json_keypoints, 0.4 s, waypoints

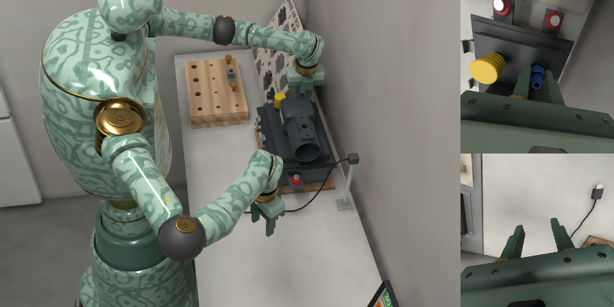R 386 -309 181, 1 -1 -100, -55 84 -1, 46. L 565 177 171, -1 2 -100, 100 6 -1, 23. Base. Camera 245 -1229 1397, 5 70 -72, 100 -7 -1
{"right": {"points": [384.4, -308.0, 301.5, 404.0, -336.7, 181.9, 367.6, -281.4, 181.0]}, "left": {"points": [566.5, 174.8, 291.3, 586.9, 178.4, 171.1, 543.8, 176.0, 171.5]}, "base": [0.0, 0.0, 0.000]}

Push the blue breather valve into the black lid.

{"right": {"points": [385.8, -307.9, 300.9, 405.2, -336.6, 181.3, 368.8, -281.3, 180.5]}, "left": {"points": [566.9, 174.8, 280.0, 575.5, 177.7, 160.0, 555.5, 176.5, 160.2]}}
